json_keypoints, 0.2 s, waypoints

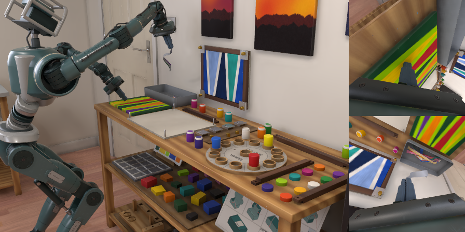R 656 -146 324, 42 6 -91, -55 81 -20, 1. L 484 72 30, 44 -47 -77, 53 -56 64, 0. Base. Camera -380 -1786 541, 52 81 -29, 84 -55 -3
{"right": {"points": [605.7, -153.6, 432.8, 662.0, -154.6, 326.2, 650.3, -137.5, 322.0]}, "left": {"points": [432.1, 128.6, 122.1, 489.7, 66.6, 36.5, 479.2, 77.8, 23.6]}, "base": [0.0, 0.0, 0.000]}

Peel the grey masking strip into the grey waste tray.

{"right": {"points": [613.4, -145.4, 445.4, 672.4, -145.5, 340.4, 664.5, -127.0, 337.9]}, "left": {"points": [433.0, 128.0, 117.0, 489.9, 66.4, 30.6, 479.2, 77.6, 17.9]}, "base": [-0.6, -0.4, 0.001]}
